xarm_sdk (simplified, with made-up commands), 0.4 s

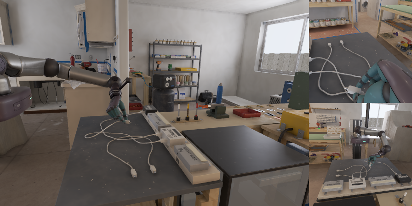R 555 81 78, 44 -36 -82, -62 -79 1, 2, tips 15 34 124, 16 57 125, 7 45 63, -10 43 56, -22 41 51. Base. Camera 449 -810 394, 27 93 -25, 96 -27 3
arm.set_servo_cartesian([554.7, 81.3, 77.8, 179.2, -34.9, -37.8])
arm.set_gripper_position(20)
arm.move_thumb(14.7, 33.6, 124.1)
arm.move_index(15.9, 56.8, 125.1)
arm.move_middle(6.6, 44.9, 63.2)
arm.move_ring(-10.0, 42.6, 56.1)
arm.move_little(-21.7, 41.5, 50.8)
base.move(0.0, 0.0, 0.0)

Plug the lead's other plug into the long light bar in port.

arm.set_servo_cartesian([627.1, 176.9, 64.7, 179.9, -34.7, -14.6])
arm.set_gripper_position(0)
arm.move_thumb(16.8, 51.3, 117.6)
arm.move_index(18.8, 39.7, 117.9)
arm.move_middle(6.6, 44.9, 63.0)
arm.move_ring(-10.5, 42.1, 56.6)
arm.move_little(-21.1, 40.6, 51.5)
base.move(-0.1, 0.0, 0.0)
